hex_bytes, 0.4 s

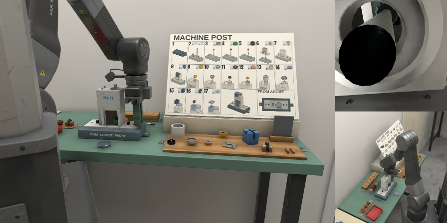R -96 252 743, 1 100 1, 13 -1 99, 13. Camera 303, 0 28 96, 100 1 0

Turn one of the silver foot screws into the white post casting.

8837F27EB7FF810819D89
